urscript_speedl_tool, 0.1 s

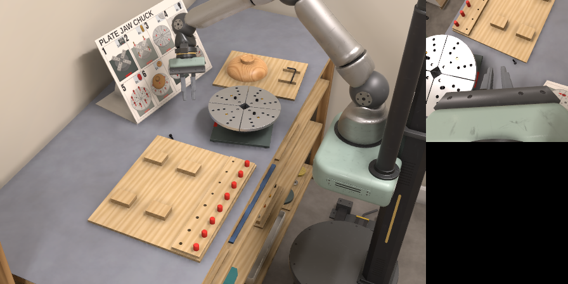R -73 1083 1501, 7 80 -59, -99 1 -10, 16. Base. Camera 1205, 0 65 76, 100 0 0

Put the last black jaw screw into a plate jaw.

speedl(in_tool([0.037, 0.187, 0.111, 0.68, 0.30, -0.77]), a=5)
rq_move(217)
set_base([0.000, 0.000, 0.00])
